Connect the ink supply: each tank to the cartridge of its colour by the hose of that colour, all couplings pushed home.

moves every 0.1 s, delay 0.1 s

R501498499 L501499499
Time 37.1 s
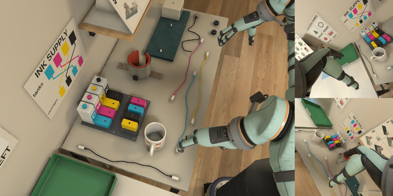C560 R574647392500600500400500502081t513490603i518589604m503589605e642657414 L534638301500600500600500498081t513510603i518411604m503410605e573611229

Lm500501500
Li498500500m500516499
Li497500500m500537488
Li496500500m501547468
Li497500500m502536463
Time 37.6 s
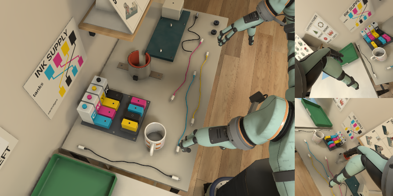C560 R574647392500600500400500502081t513490603i518589604m503589605e641657414 L534638301500600500600500498069t513510603i515411604m504447593e573611229

Li498500500m501517472
hold
Lm500502494
Lm500500496
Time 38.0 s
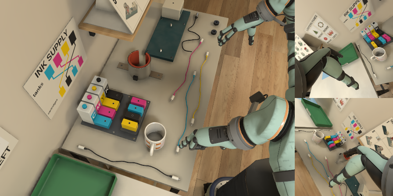C560 R574647392500600500400500502081t513490603i518589604m503589605e641657414 L534638301500600500600500498061t513511603i513411604m505464565e573611229

Rm500499500
Ri498500500m500484499
Ri496500500m500463488
Ri496500500m501453468
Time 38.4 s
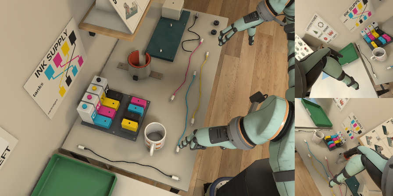C560 R574647392500600500400500502078t513490603i516589604m503572603e641657414 L534638301500600500600500498061t513511603i513411604m505463563e573611229

Ri497500500m502464463
Rm501483472
hold
Rm500498494
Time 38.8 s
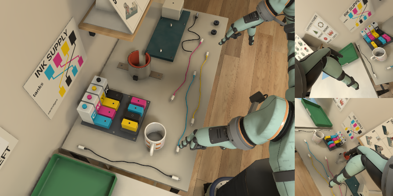C560 R574647392500600500400500502061t513489603i513589604m505537567e641657414 L534638301500600500600500498061t513511603i513411604m505463563e573611229

Rm500500496
B500497500
B499490500
B497481500
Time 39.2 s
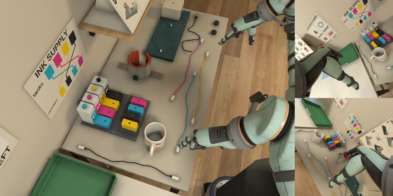C560 R574647393501600500400501501061t513489603i513589604m505537563e642657416 L534638302500600500600500498061t513511603i513411604m505463563e573611231

B496472500
R503500504 L503498504 B495464501
B493456501
B492448501
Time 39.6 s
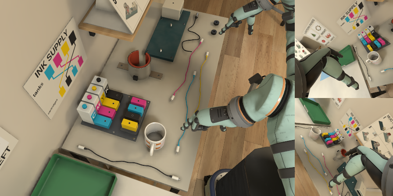C560 R577647409501600500400501501061t513489603i513589604m505537563e644657432 L537638318500600500600500498061t513511603i513411604m505463563e576611246

B492443501
B491439500
B491436500
B491434501
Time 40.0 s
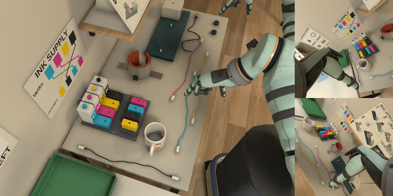C560 R581647437500600500400500501061t513489603i513589604m505537563e648657459 L541638345500600500600500499061t513511603i513411604m505463563e580611273

B490434501
B490435501
B491437501
B492442501
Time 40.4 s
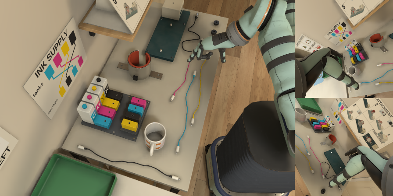C560 R585647466500600500400500501061t513489603i513589604m505537563e652657488 L546638374500600500600500499061t513511603i513411604m505463563e585611301

B493447500
B493453500
B494460501
B495468501
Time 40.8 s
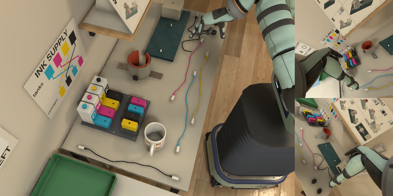C560 R588647487500600500400500501061t513489603i513589604m505537563e655657509 L549638395500600500600500499061t513511603i513411604m505463563e589611322

B497478500
B498487500
hold
hold
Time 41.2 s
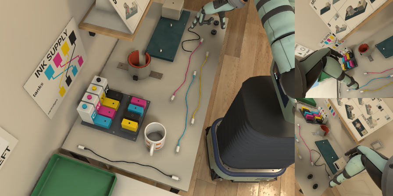C560 R589647493500600500400500501061t513489603i513589604m505537563e656656516 L550638402500600500600500499061t513511603i513411604m505463563e590611329

hold
hold
hold
R499508499498500500500t500504501i500497501 L499507500499501500500t500496501i500504501
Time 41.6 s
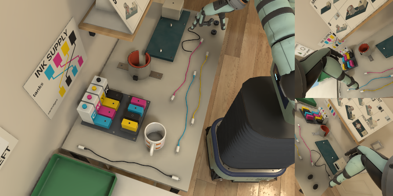C560 R589647493500600500400500501061t513489603i513589604m505537563e657657515 L550638401500600500600500499061t513511603i513411604m505463563e590611329

R495518496496499500500t500508501i499492500 L495516496498502500500t500492501i500509500
R491527496494500500500t500511497i500489497 L492521495497504500500t500489497i500511496
R488534498494502500500t500513491i500488491 L490524496496505500500t500487491i500513489
R484540502495503501500t500512487i500488487 L490527498493505501500t500488487i500511487
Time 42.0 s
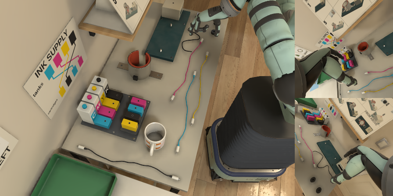C560 R585659492501600492400501501042t513502602i513576601m505537563e660663516 L546647400500600495600500494042t513498602i513425601m505463563e585615327

R481543504495504501500t500510489i500490490 L490529500490506501500t500490489i500510491
R477542505495506501500t501511494i501490495 L490529501489507501500t500489493i500510496
R474540505497507501500t501510497i501491498 L491530500488507502500t501490497i501510499
R472539503501508500500t501506499i501495500 L491533499487508503500t501494499i501505500
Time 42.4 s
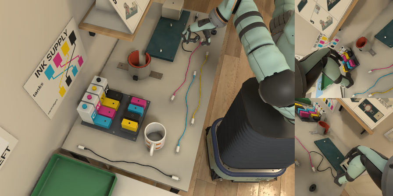C560 R574679494500599485400501509022t514515591i514563592m505537563e661670517 L541661400497598478599500484022t513485591i514438592m505463563e580620331

R471537501505509500500i501495500 L490534498486508503500i500504500
R474533499510509500500i500497500 L491535497485508504500i500502500
R478530496514509498500 L492534497486507504500
R484526493516509497500t500502500 L494532496488506504500t500497500
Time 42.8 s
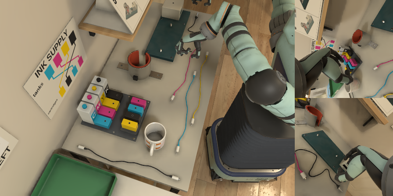C560 R562695495501600498403502523017t514518591i514558592m505537563e653665517 L536677399488590458596500472017t514482590i514442592m505463563e575627336

R490522490517508497500t499501500i500498500 L495531494489506504500t500499499i501503499
R496519487517507496500t500504499i501494498m501500498 L495529493490506504500t500495499i501506498m501500498e488521506
R500517486516506495500t500501500i500499500m501500500 L495528493491505503500t500499500i500501500m501500500e489520504
R504517485516505495500t500502500i500501500 L495529492492504503500t500497500i500502500m500500499
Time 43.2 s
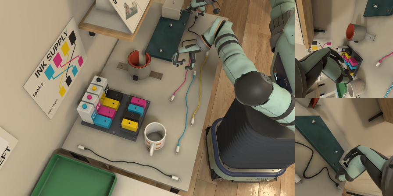C560 R560705491509597523406501534013t514520590i515555591m505537561e639656516 L533691396479581445593500464012t514479590i515446590m505463561e571635339

R509516483516505494500m500500501 L496529492492504504500t500500501i499497501m500500501
R513517481516504494500 L496530491493504503500
R515517481516503494500 L496531490494503503500
R518518481516503493500 L497532490495502503500
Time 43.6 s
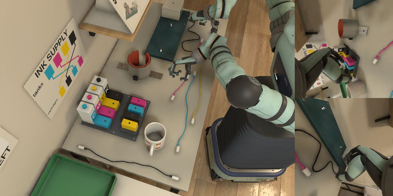C560 R565713484519587545408500539013t514521591i514557591m505537562e623650510 L530705392472573438591500459013t514479591i514443591m505463562e568642341

R518518482515503493500 L497532491497502502500
R515515486513503494500e458489473 L498529493498501501500
R511512490510503495500e465491473 L500524495
R507508494507503496500 L501517497
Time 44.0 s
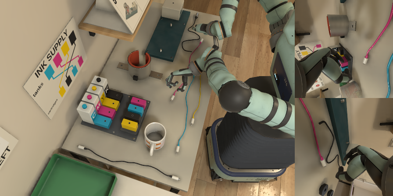C560 R572720479529574561410500543013t514521590i514557591m505537562e605646499 L529718389470570435591500457013t514479591i514443591m505463562e565650342

R504504497504502498500 L501511499
R502501498502501499500 L501505499
hold
L501499499
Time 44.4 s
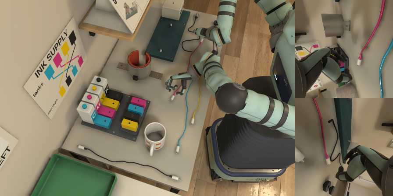C560 R572722478532571563411500545013t514521590i514557591m505537562e601645495 L529722389470570436590500457013t514479591i514443591m505463562e565652342

hold
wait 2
R502498499 L502497499
R503497498
hold
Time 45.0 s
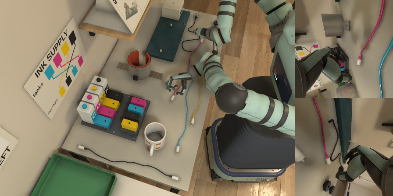C560 R573722478532571563411500545013t514521590i514557591m505537562e601645495 L529722389470570436590500457013t514479591i514443591m505463562e565652342

R501498499 L501498498
hold
L501498499
R501502499 L501502500
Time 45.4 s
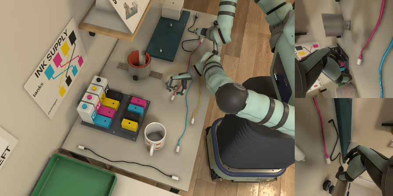C560 R573722478532571563411500545013t514521590i514557591m505537562e601645495 L529722389470570436590500457013t514479591i514443591m505463562e565652342

R501511500500499500500 L501511500501501500500
R501517500 L500518499
R502519500500499500500 L499519499501501500500
R502517500e491513498 L499517499
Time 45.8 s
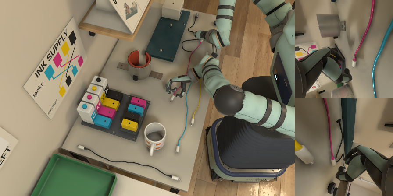C560 R573729478531570564410500544013t514521590i514557591m505537562e597648493 L529729389469571437590500456013t514479591i514443591m505463562e564657343

R501512500499499500500 L501513499
R501509499 L502509500
R502506499 L502506500
R501503499 L501504499
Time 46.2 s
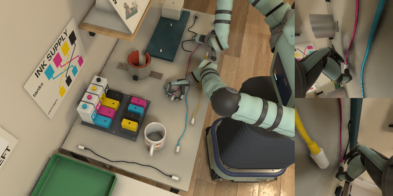C560 R573734479531571564410501543013t514521590i514557591m505537562e595651493 L529734389469571437590500456013t514479591i514443591m505463562e563661344

hold
R501499499
hold
Rt501505500i500496500 Lt501495500i500505500
R501500499 L500500499
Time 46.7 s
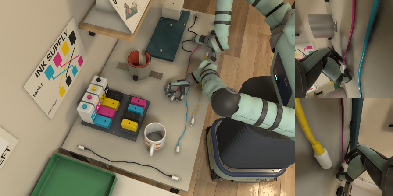C560 R573735478530571564410500543012t513522590i514557591m505537562e595651493 L529734389469571437590500456013t514478590i514443592m505463562e563661344

Ri500495500 Li501505500
Ri500495500 L501501499i501505500
Li501505500
Rt501501500i501495500 Lt501499500
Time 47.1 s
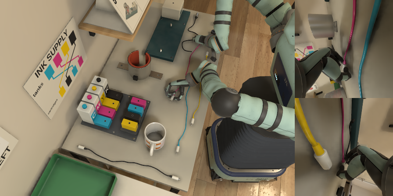C560 R573735478530571564410500543006t514526590i515554591m505537562e595651493 L528734389469571437590501456006t514474590i515448591m505463562e563661344

Rt501502500 Lt501498500i501505500
Ri501495500 L502500499t501497500
Rt501502500 Li500505500
Rt501502500i501496500 Lt500499499i500503499
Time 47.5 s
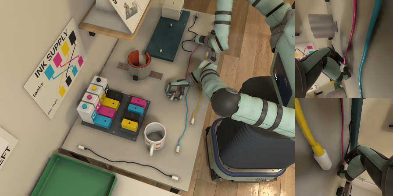C560 R573734478530571564410500543004t514528590i515551591m505537562e595651493 L528734389469571437590501456003t514473591i515451592m505463562e563661344

R502500500t501500499i500498499 Lt502491495i502509494m500500498
Rt502508496i502492496m500500498 Lt502484491i503515490m500500497
Rt502515492i503486492m500500497 Lt503483490i504516489
Rt503517490i504484490 Lt503481489i504518488m500500497
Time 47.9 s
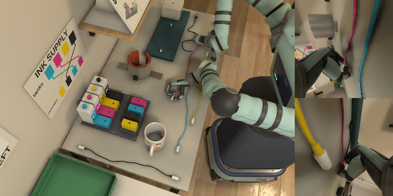C560 R573735478530571564410500543002t514529589i516550590m505537561e595651493 L528734389469571437590501456002t515472590i516451591m505463560e563661344

Ri503484490m500500497 Lm500500497
Rt503518490i504483490m500500497
Li504518488m500500497
Rm500500497
